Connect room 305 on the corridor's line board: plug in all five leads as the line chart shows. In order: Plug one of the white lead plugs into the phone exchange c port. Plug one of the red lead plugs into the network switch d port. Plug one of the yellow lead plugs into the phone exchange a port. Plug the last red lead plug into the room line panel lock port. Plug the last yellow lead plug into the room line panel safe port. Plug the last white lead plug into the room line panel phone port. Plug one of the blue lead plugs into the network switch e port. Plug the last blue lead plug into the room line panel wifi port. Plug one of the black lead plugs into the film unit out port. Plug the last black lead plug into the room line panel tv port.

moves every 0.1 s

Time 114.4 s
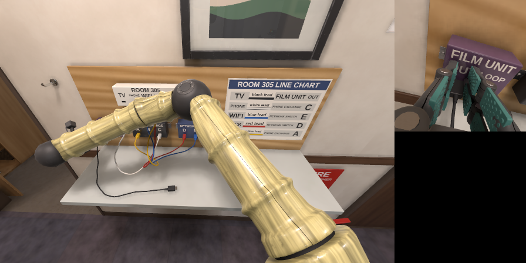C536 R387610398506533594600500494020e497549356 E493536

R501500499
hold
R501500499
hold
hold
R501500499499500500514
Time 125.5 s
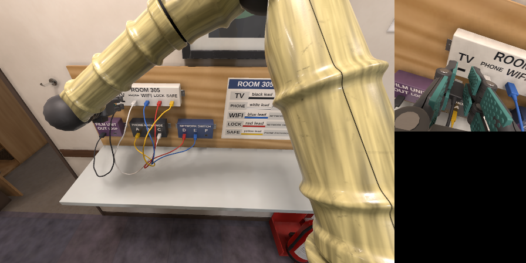C536 R423568390499534594600500502021e527487328 E493536

R501496512500498500500
R501498510
R501499509
R500499508
R500499508
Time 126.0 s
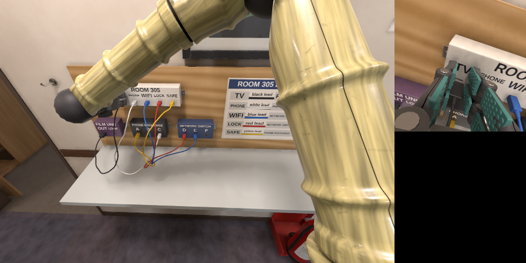C536 R423567396497534594600500503021e529488330 E493536

hold
hold
hold
hold
R500500508503502500500
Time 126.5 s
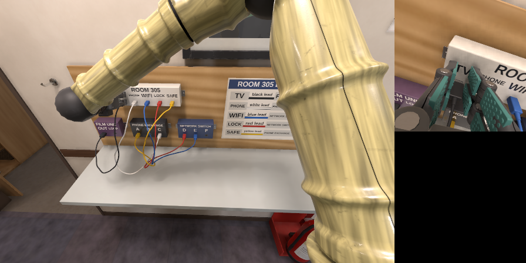C536 R423567396497535594600500503020e530488331 E493536

R500500512505504500500
R501501515506504500500
R501502514506504500500
R501501513
hold
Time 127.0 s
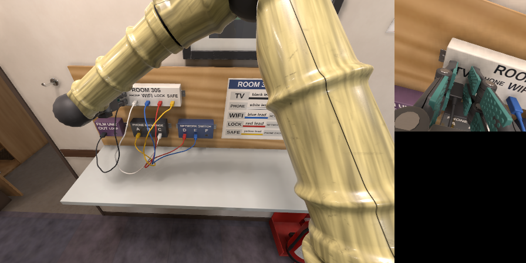C536 R423567398503528596600499497020e524489330 E493536

R501500506499500501500
R501500501
R501500500498500500500
hold
R501500500
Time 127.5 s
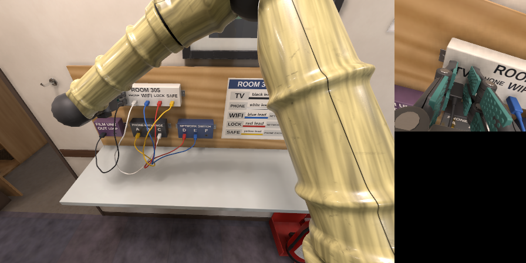C536 R423567397503529596600500497020e524488329 E493536

R500501500499500500500
hold
R500500501
R500500501500500500510
R500500501500499500508
hold
R501500501
